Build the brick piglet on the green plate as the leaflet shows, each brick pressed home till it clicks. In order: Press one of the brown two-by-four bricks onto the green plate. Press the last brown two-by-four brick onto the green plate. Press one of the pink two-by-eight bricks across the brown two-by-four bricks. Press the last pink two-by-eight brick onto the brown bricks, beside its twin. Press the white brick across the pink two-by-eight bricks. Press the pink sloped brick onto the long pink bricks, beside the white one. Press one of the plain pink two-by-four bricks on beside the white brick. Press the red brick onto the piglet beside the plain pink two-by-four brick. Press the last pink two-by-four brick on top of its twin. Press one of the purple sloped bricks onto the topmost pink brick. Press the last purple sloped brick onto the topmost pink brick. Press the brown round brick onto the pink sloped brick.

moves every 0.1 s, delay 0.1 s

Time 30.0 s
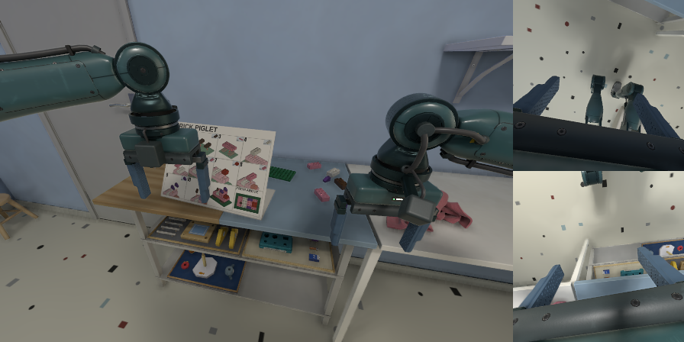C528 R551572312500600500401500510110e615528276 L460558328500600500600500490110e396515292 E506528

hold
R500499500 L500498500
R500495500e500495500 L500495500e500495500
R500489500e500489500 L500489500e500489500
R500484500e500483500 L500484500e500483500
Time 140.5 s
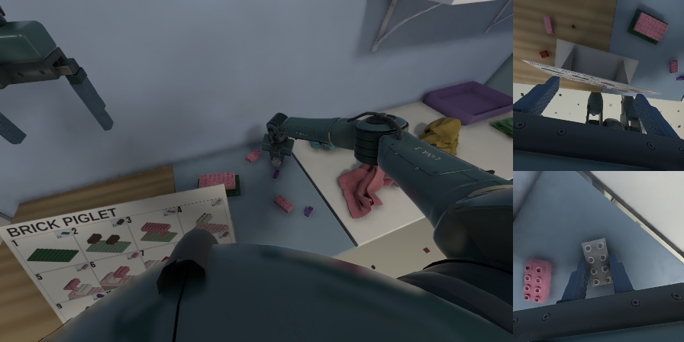C550 R523648390508597525595500470031e563563324 L427550310500600500596500527110e380507253 E485550

R469475483500492500500
R459478477500491500500
R455483474499491500500
R453487474499491500500
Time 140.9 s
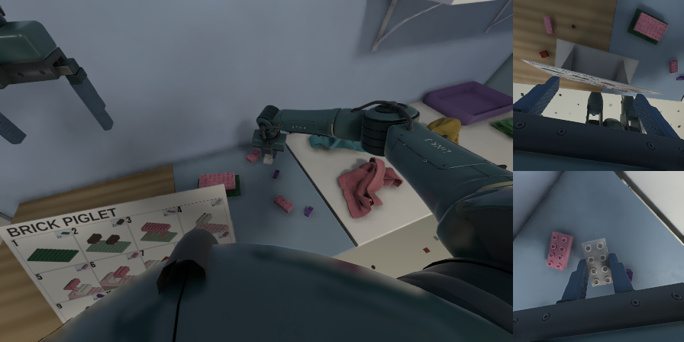C550 R509638382505597525598500481031e561559326 L427550310500600500596500527110e380507253 E485550

R452489474499491500500
R451490473500491500500
R452490473500491500500
R452491473500491500500
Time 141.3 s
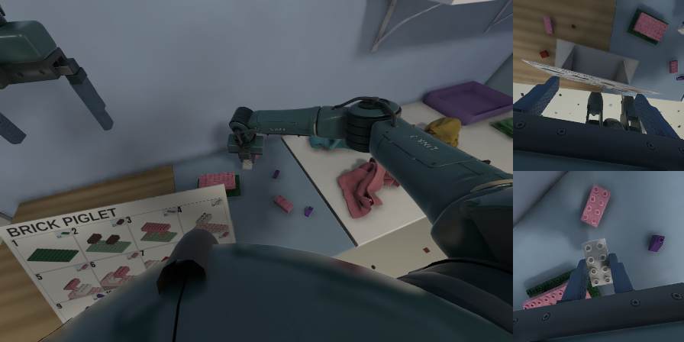C550 R488633371502597525600500494031e550558326 L427550310500600500596500527110e380507253 E485550

R452493473500491500500
R453498474500491501500e467499495
R458503477500491501500
R472509485500494500500
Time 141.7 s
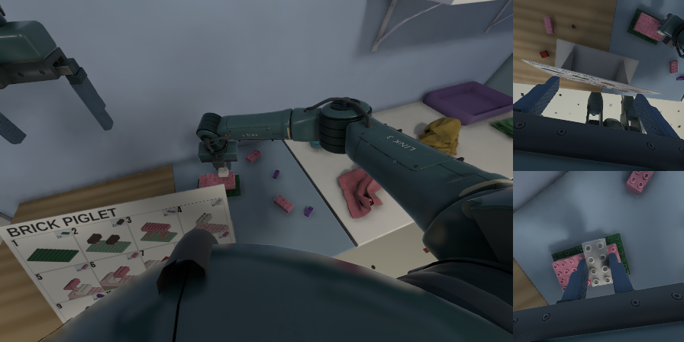C550 R468631360498597525600500508031e536558324 L427550310500600500596500527110e380507253 E485550

R486513492500496500500
R496510497
hold
hold
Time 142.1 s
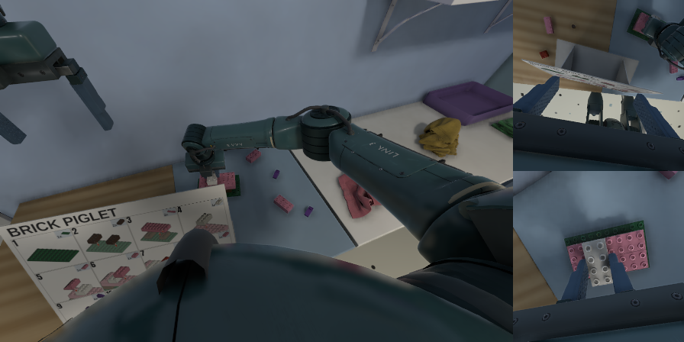C550 R462635357497597525599500513031e533560322 L427550310500600500596500527110e380507253 E485550

R500500500
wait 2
R499504500501500500500
R498507500
R499506500
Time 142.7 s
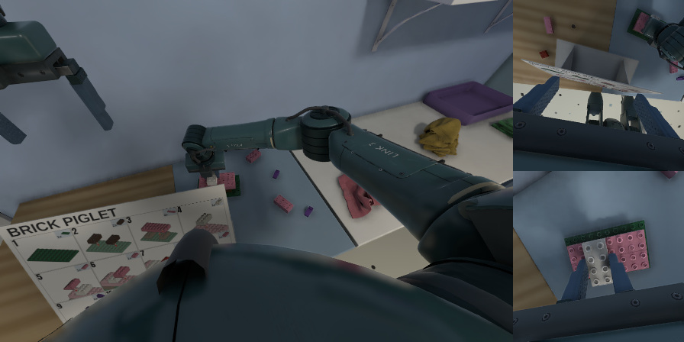C550 R462636357497597526599500513031e532561322 L427550310500600500596500527110e380507253 E485550

R500504500
R500503500
R500504499
R500507500
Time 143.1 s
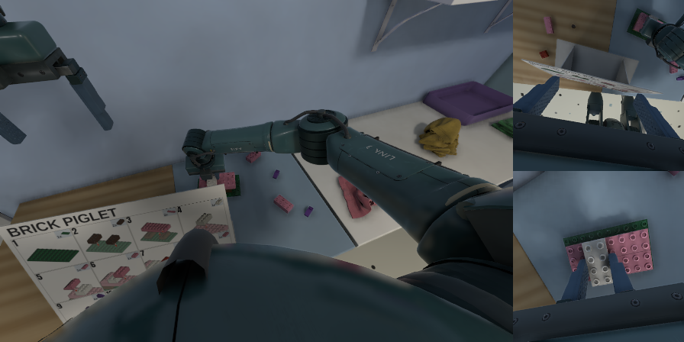C550 R462638357497596526599500513031e532562321 L427550310500600500596500527110e380507253 E485550

R500511500
R500515500
R501519500
R501517499
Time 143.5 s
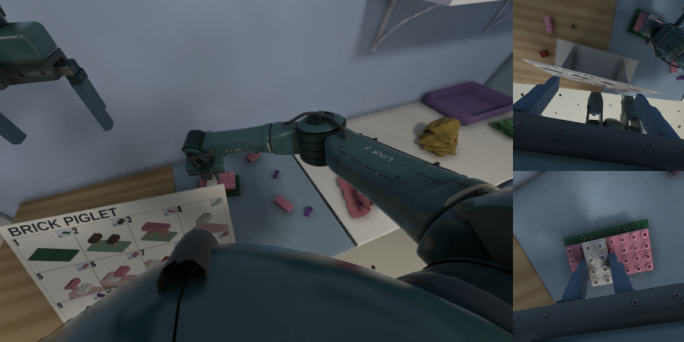C550 R461639357497596527599500513031e531563322 L427550310500600500596500527110e380507254 E485550

R501516499
R501511499
R501505499
R501504499
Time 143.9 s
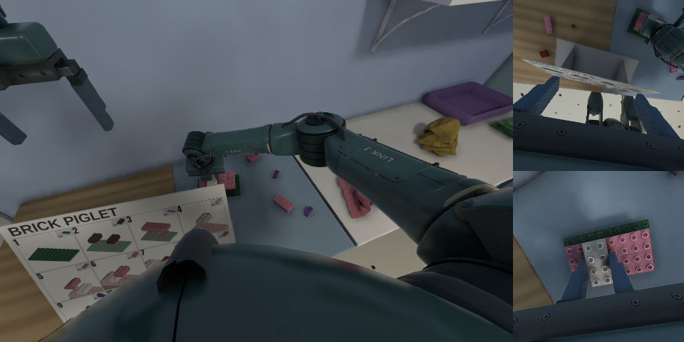C550 R461639357496596527599500513031e531562322 L427550310500600500596500527110e380507254 E485550

hold
hold
hold
R501504499498500499510
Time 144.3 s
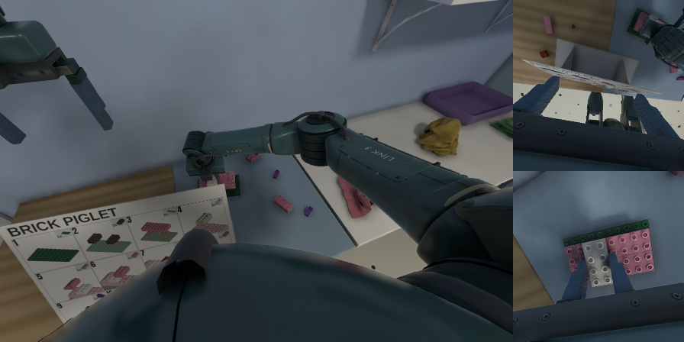C550 R462639357496596527599500513031e531562321 L427550310500600500596500527110e380507253 E485550

hold
hold
hold
R499498500 L499500500500500500478
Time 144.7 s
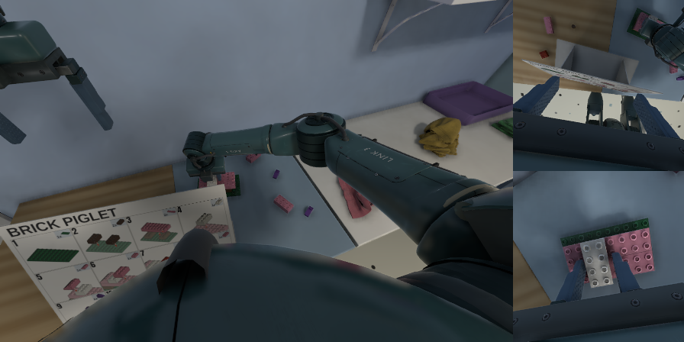C550 R462640357497597526599499513041e531563321 L427550310500600500596500527110e380507253 E485550

R499493500 L492498503500502500500
R501485499 L483496508500505500500
R508476498498500500500 L471492513500509500500
R515468496496500500500 L460490517500513500500
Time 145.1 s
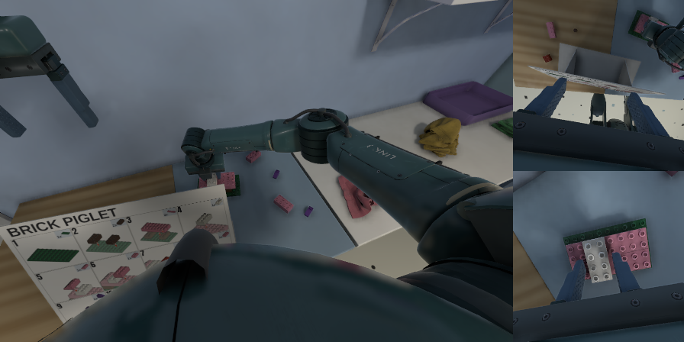C550 R463634356497597525599500513041e534559323 L420548313500600500598500519088e379509253 E485550

R525466493494500499500 L454491519500514500500
R532468490493500499500 L452496519501515500500
R537471490492500499500 L451506517501515500500e496507498
R539472489492500499500 L453517513500515500500e495509497
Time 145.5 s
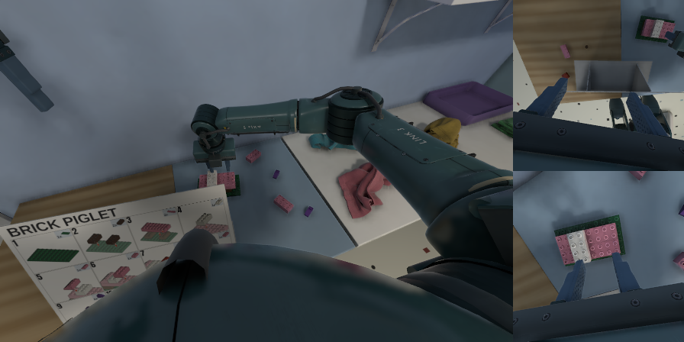C550 R476620352498599516599500513041e549552327 L399546321500600500600500497088e377512252 E485550

R541474488492500499500 L459530507500515501500
R541475488493500499500 L468540501501515501500
R539477489493500498500 L477547496501515500500
R535478490493500498500 L483550492501515500500
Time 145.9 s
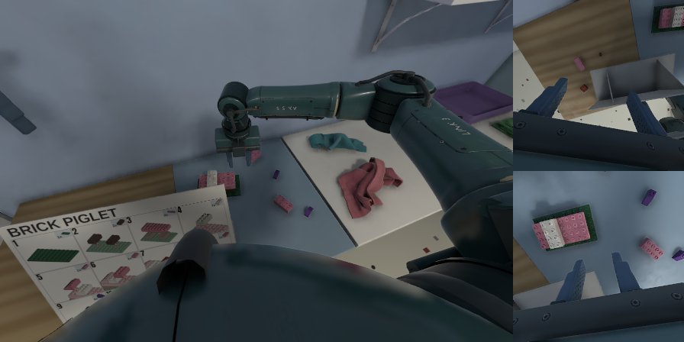C550 R493609347499600506599500513041e566547327 L385562322500600500597500475088e373520249 E485550

R527484493495500499500 L487551491501514501500e491518486
R517490496497500500500 L490551490500514501500
R509495498498500499500 L490552490500515500500
L489552490500515500500
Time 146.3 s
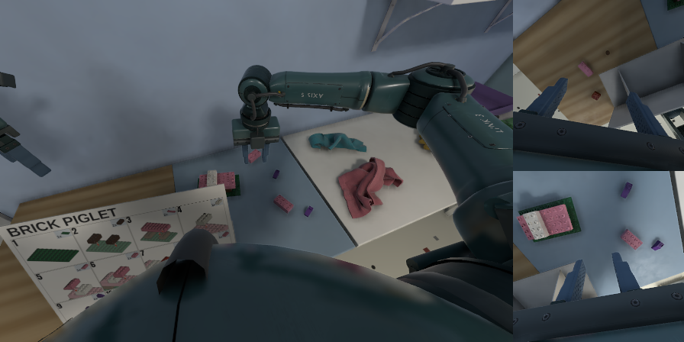C550 R501603345500600501599500513041e573544326 L380585317500600500589500454088e370528243 E485550

L489552490500514500500
L490551490501514500500e497513493
L490552490501515500500
L489551490501515500500
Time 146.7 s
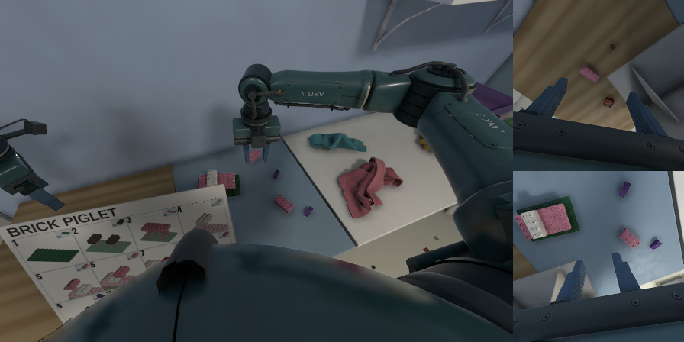C550 R501603345500600500599500513041e573544326 L375607313500600500577500436088e368535240 E485550

L490552490500514500500
L490551491500514500500
L492550492500514500500
L493547494501513500500
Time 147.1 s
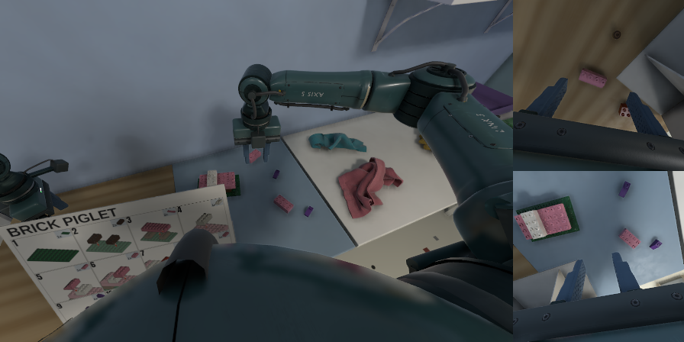C550 R501603345500600500599500513041e573544326 L371629309500600500561500421088e369543241 E485550

L495537496501510500500e503510509
L497525498500506500500e503506508
L499512500500503500500
hold
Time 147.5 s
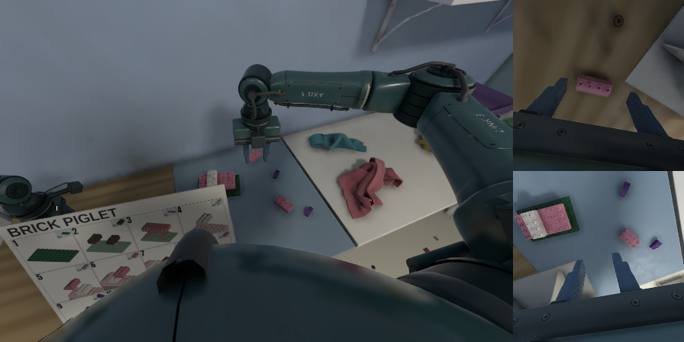C550 R501604345500600500599500513041e573545326 L369642307500600500552499414088e370546244 E485550

hold
hold
L498502499
L495506499
L493512498
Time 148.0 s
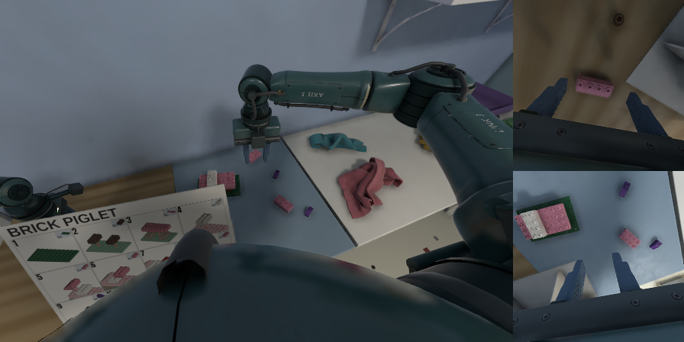C550 R501604345500600500599500513041e573545326 L368643307500600500552500414088e370547244 E485550

L493516499
L494517499
L497516500
L500512500
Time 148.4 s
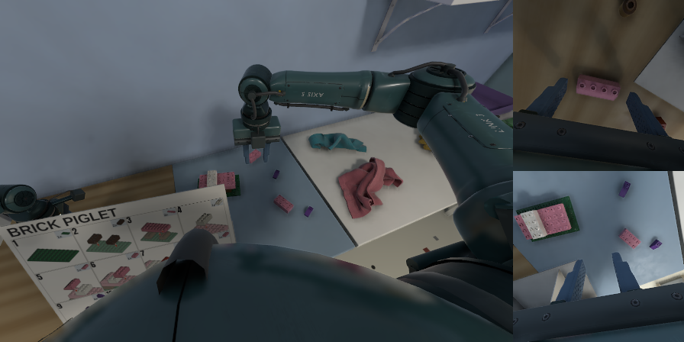C550 R501604345500600500599500513041e573545326 L366649307500600500552500414088e371551246 E485550

L500508500
hold
L500501500
L501500500500501500460
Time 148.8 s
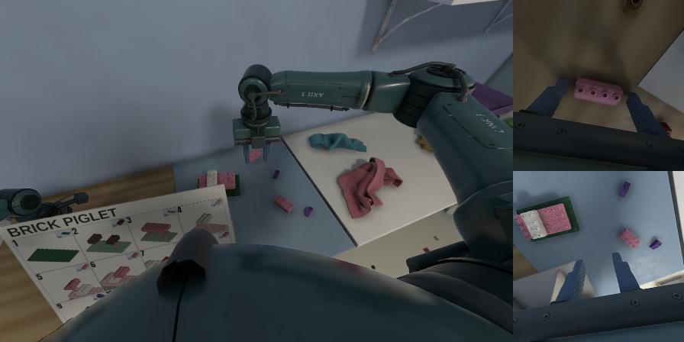C550 R501604345500600500599500513041e573545326 L366652307500600500552500414088e371552247 E485550

L500500500500501500460
L500500500500500500460
L500500500500500500460
L500500500500500500460
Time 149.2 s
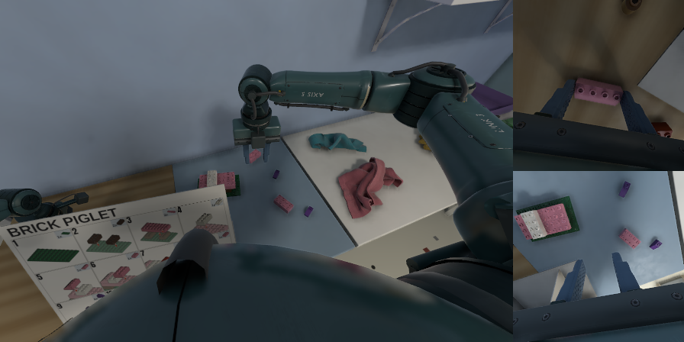C550 R501604345500600500599500513041e573545326 L366652307500600500551500414063e371552247 E485550

L500500500500500500490
L500498500500500500490
L500491500500500500490
L502481501500501500500
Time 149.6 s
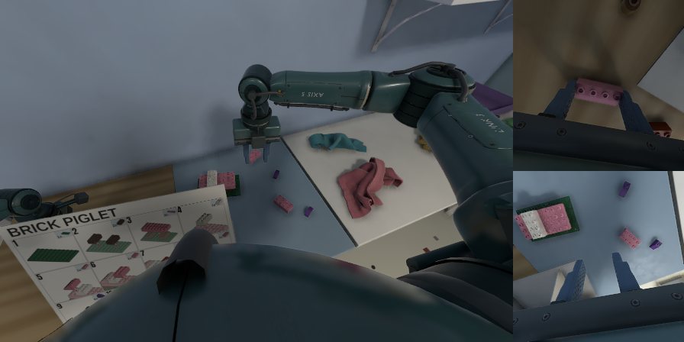C550 R501604345500600500599500513041e573545326 L366650307500600500551500414062e371551246 E485550

L510469505500503500500
L520462511500505500500e497483498
L531465517500506500500e501484509
R500500500 L540474521500506500500
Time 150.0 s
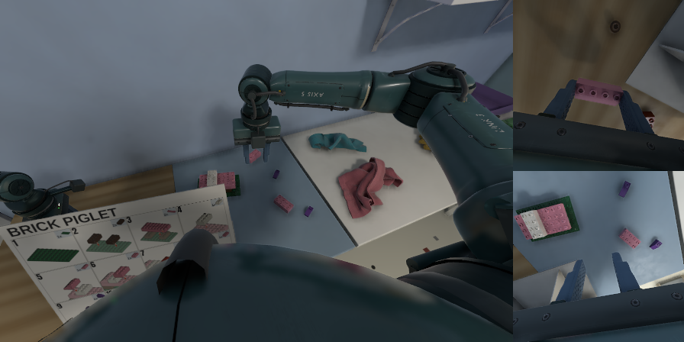C550 R501604345500600500599500513041e573545326 L374636311500600500545500411062e370545245 E485550

L546484525500506500500
L548490526499506500500
L548493526499505500500e515498533
Re501498500 L549495526500505500500e518498535
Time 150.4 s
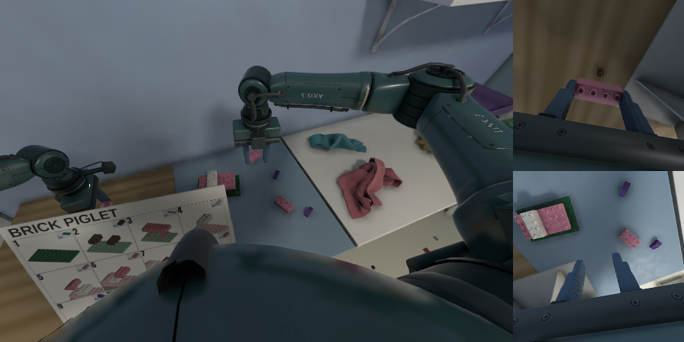C550 R501604345500600500599500513041e573545326 L394631322500600499538500407062e375543257 E485550

L549496526501506500500
L548495527501506499500
L548496526500506499500
L548496526500506500500e530502535
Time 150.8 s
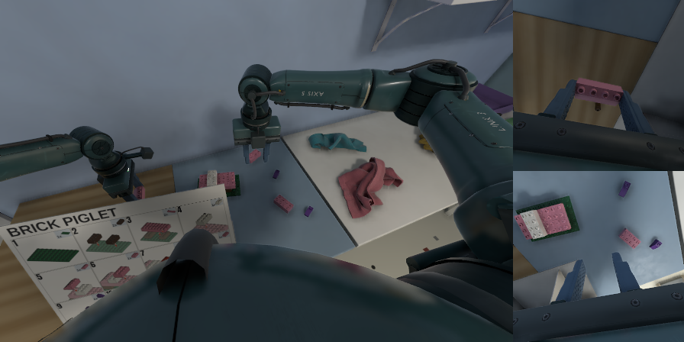C550 R501604345500600500599500513041e573544326 L415628334500600500530500404062e385544272 E485550

L548496526500505500500e533500534
L548496527500505500500
L548497526500506500500
L549499527500506500500
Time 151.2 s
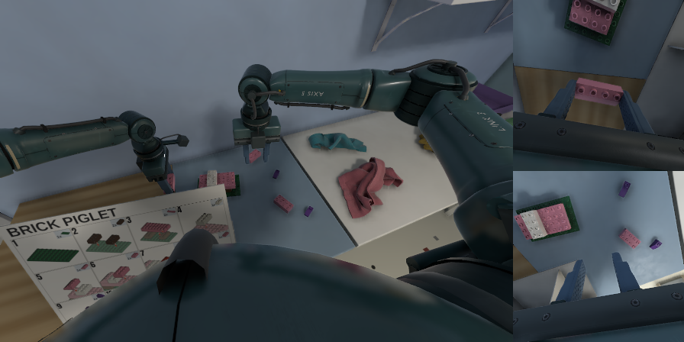C550 R501604345500600500599500513041e573544326 L436627345500600500521500402062e400545285 E485550

L547502526501506500500
L542507523501505500500e544509521
L527513515501504500500
L514515508
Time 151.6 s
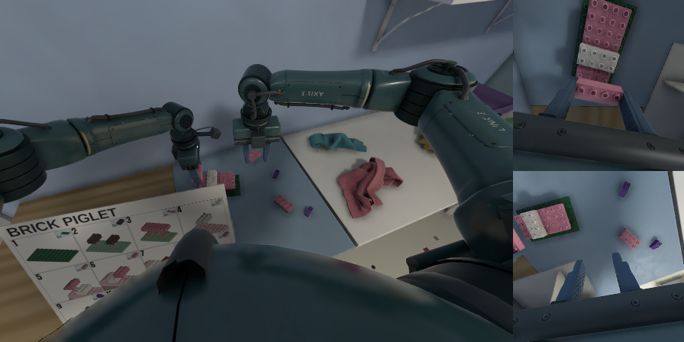C550 R501603345500600500599500513041e573544326 L453630355500600500514500401062e417549294 E485550

L504511503
hold
L500501500
hold
hold
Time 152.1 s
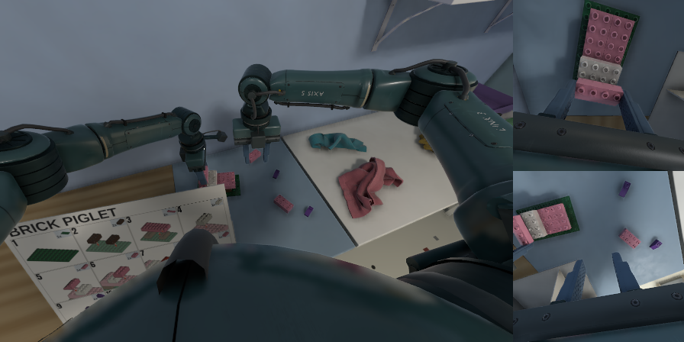C550 R501603345500600500599500513041e573544326 L455633356500600501514501401062e420552294 E485550

hold
L497500500499501500500
L495500501
L494500501500501500500
L494501501
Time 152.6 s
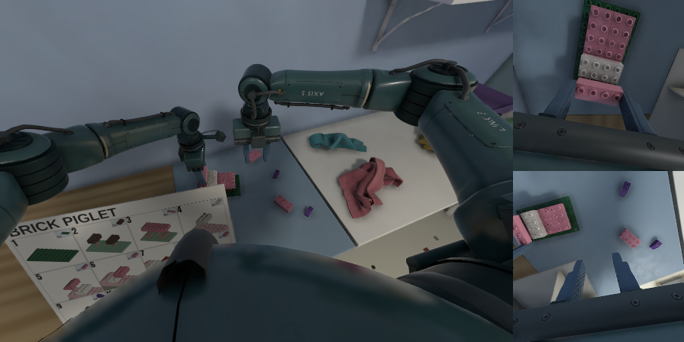C550 R501603345500600500599500513041e573544326 L453633356500600500512500401062e419552294 E485550

hold
L499500500
hold
hold
L501502501
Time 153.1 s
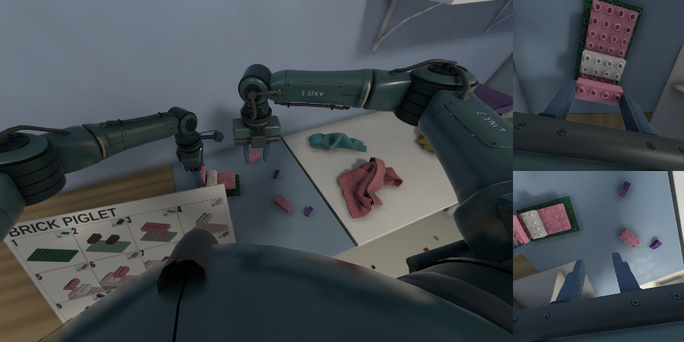C550 R501603345500600500599500513041e573544326 L452633356500600500512500401062e419552294 E485550

L501505501
L502508500
L501509500
L501509500
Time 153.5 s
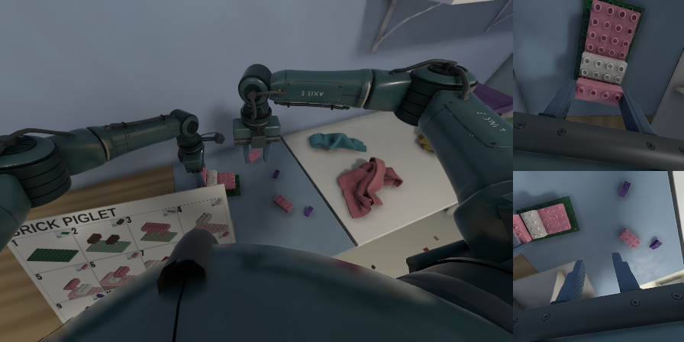C550 R501603345500600500599500513041e573544326 L452636356500600500512500401062e420554294 E485550

L501509500
L501507501
L500505501
L500503501
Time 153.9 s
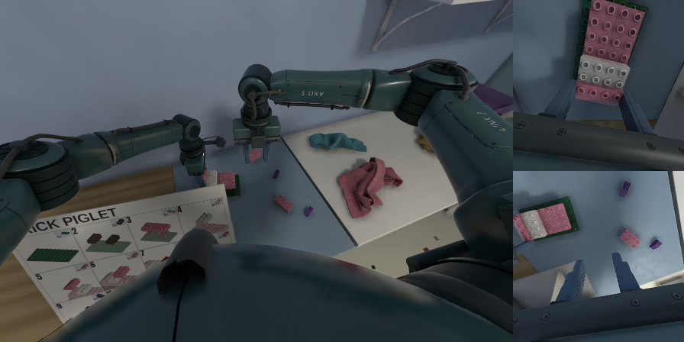C550 R501603345500600500599500513041e573544326 L453639356500600500512500401062e422556294 E485550

L500503500
L500506500
L500510500
L500514500
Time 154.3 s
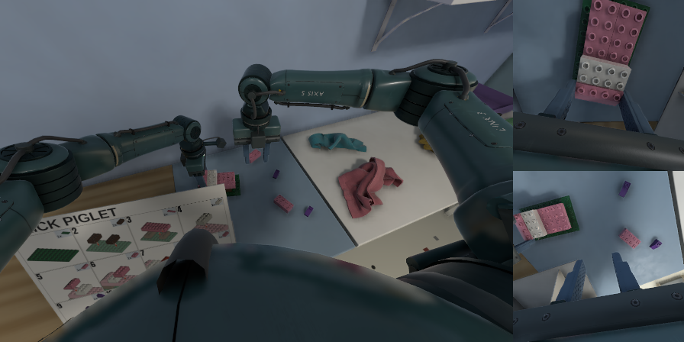C550 R501603345500600500599500513041e573544327 L453640357500600500512500401062e423557294 E485550

L500518499
L500518499
L500515499
L500510499
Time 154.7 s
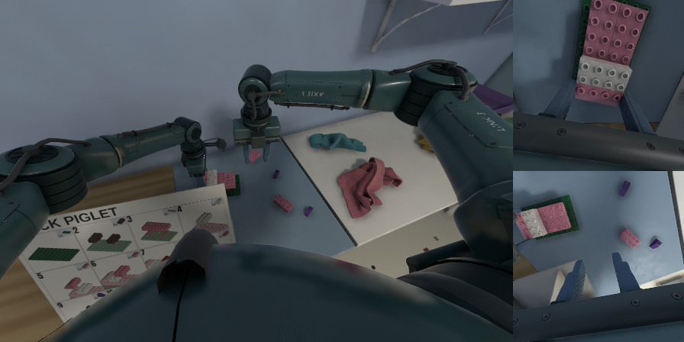C550 R501603346500600501599500513041e573544327 L453640358500600500512500401062e423558295 E485550

L500504499
L500503499
hold
hold
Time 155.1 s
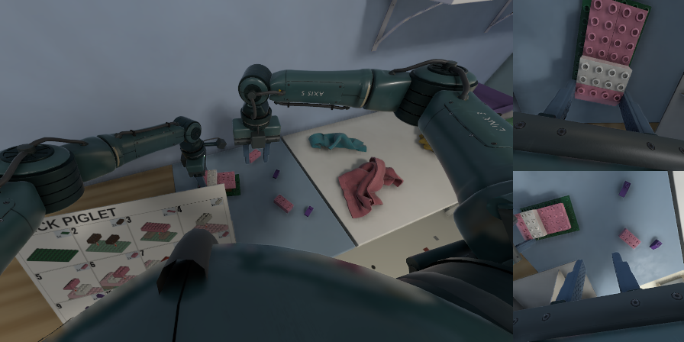C550 R501603345500600500599500513041e573544326 L453640357500600500512500401062e422557294 E485550

hold
R503504499500503500540 L500503499500500500510
R506509498500507500540 L500501499
R512516496500511500540 L499492500e497492501
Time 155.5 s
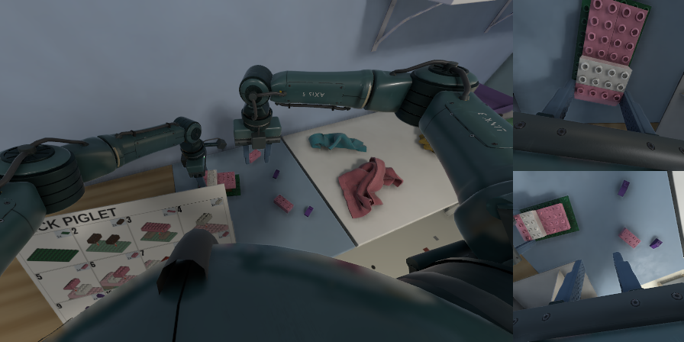C550 R502605345500600500600500508052e574544326 L453641356500600500512500401072e422557294 E485550

R516520494500515500536 L496481499500501499500e489485500
R519524492500517500500 L484475492499504499500e474482494
R519525492500518500500 L470476484498507499500e462482488
R519525493500518500500 L458483479499508498500e455485482
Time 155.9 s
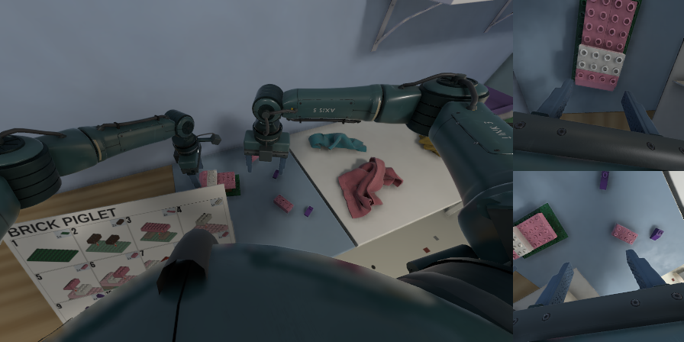C550 R510615342500600500599500484088e581549323 L446631353501600499507499400072e412550291 E485550

R519526493500518500500 L452491476498509498483e455490476
R518526493500518500500 L450497475498509498500e459494474
R518526493500519500500 L451500475498509498500e463496472
R518526493500519500500 L451501475499509498500e467497473
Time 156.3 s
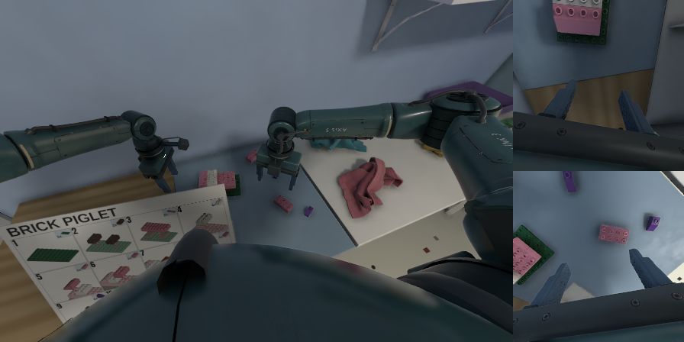C550 R518626339500600500590500457088e588554319 L425629342504600496493497400055e394547281 E485550

R517527493500518500500 L450501475499509497500e469498471
R514527495500517500500 L450501475498509497500e473498471
R511526496500516500500 L450501475498509498500
R507521498500512500500 L450501475499509498500
